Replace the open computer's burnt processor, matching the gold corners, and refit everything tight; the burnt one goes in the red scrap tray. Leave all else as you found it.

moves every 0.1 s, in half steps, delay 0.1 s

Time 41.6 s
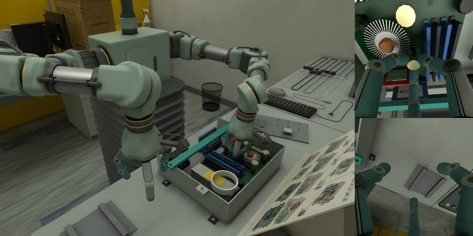C531 R484599350500600500429500429087t500448647i545526647m455526647e414534360 L553630410492599507463504407018t500516646i515491646m485491647e576568474

L502496505511352490500
L502496505511352490500
L502496505513354491500t500486493m522513485
L502496505513354491500e492534494
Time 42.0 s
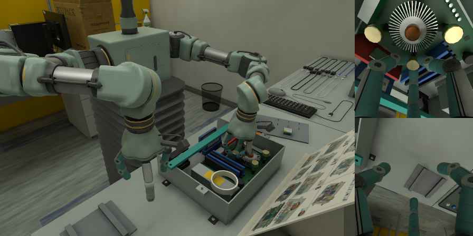C531 R484599350500600500429500429087t500448647i545526647m455526647e414534359 L553630410492600506558509419018t500515646i515490647m485491647e575573475

L499496506513354491500
L499496506513352491500
L499496506513354491500
L500496504513354491500
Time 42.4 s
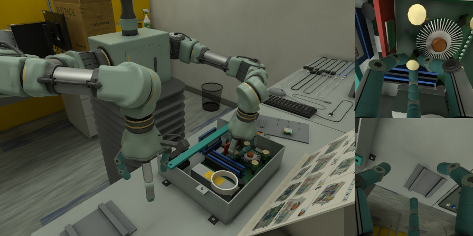C531 R484599350500600500429500429087t500448647i545526647m455526647e414534360 L553630410493600506599508493018t500515645i515490647m486491647e574579474

L499496506511354490500i480513487m520513487e485538490
L498496504511356490500e486530491
L498496504511358492500e492516494
L498496504511360492500
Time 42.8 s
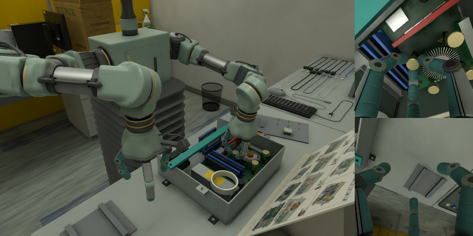C531 R484599350500600500429500429087t500448647i545526647m455526647e414534360 L553630410493600507570500571018t500516646i516490647m486491646e573584474

L498496504511370492500e495502496
L498496504507412494500i478512486
L498496504504456497500
hold
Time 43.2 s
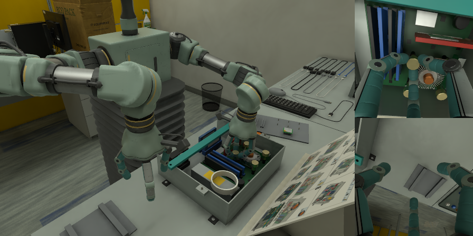C531 R484599350500600500429500429087t500448647i545526647m455526647e414534360 L553629410493599507510494599018t500516646i516491647m486491646e572585474

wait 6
Lt500490496i485508492m514509492
Lt500497499i495503498m504503498
Lt500501500i501500500m499500500
Lt500502500i502499500m498499500
Lt500503500i502499500m498499500
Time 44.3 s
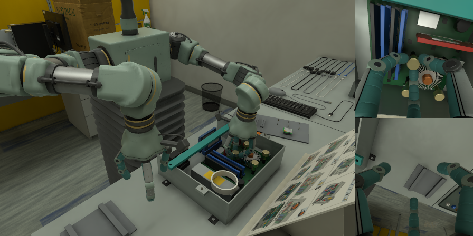C531 R484599350500600500429500429087t500448647i545526647m455526647e414534360 L553629410493599507507494600022t500519647i517490647m484491646e572585474

Lt500502499
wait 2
L501496503499510502500
L499492502496552505500e511462501
L501486503492598507500e517438501
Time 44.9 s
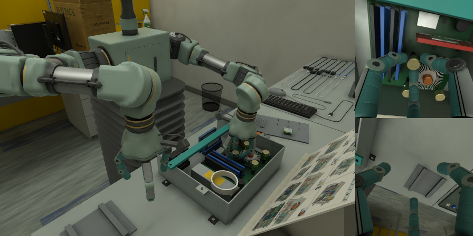C531 R484599350500600500429500429087t500448647i545526647m455526647e414534360 L553629410492599507511494599025t500520646i518489647m483490646e572585474

L500484504489628508500e515438501
L500488504489640510500m499499500
L498492504489644510500t500500501
L499496502489644510500
